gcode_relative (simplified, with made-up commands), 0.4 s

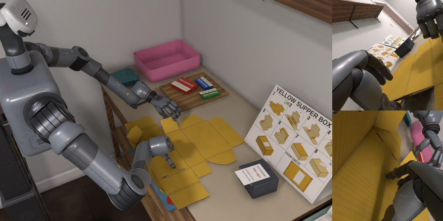R 507 -60 16, 37 -5 -93, 22 98 4, 73, tips 16 -14 121, 29 106 123, 6 44 75, -13 40 67. L 623 123 60, 35 -50 -79, -25 76 -59, 44, tips 17 -11 123, 26 -72 125, 6 -73 124, -15 -72 121. Base. Camera 38 -1065 1123, 34 72 -61, 88 -46 -6

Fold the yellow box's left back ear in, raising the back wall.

T1 G91 G1 X0.0 Y0.0 Z0.0 A0.0 B0.0 C0.0 S57.6
T2 G91 G1 X-2.8 Y-9.5 Z3.6 A9.5 B-1.5 C-3.8 S35.3
T2 M100 (index) -0.7 7.8 0.1
T2 M100 (middle) 0.0 6.5 0.0
T2 M100 (ring) 0.7 7.8 -1.0
